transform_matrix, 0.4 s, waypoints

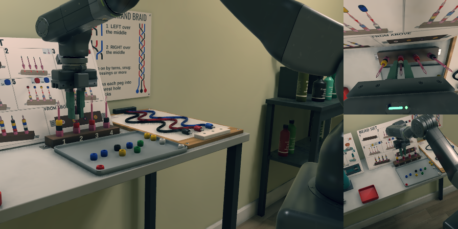R 755 -87 79, 0 0 -100, -27 -96 0, 16. Camera 96 579 272, 47 -86 -20, -88 -48 3
matrix: 0.963 -0.271 -0.005 0.755 -0.271 -0.963 0.001 -0.087 -0.005 0.000 -1.000 0.079; gripper: 0.016

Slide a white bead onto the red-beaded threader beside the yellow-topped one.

matrix: 0.961 -0.278 0.000 0.755 -0.278 -0.961 0.004 -0.088 -0.001 -0.004 -1.000 0.071; gripper: 0.031
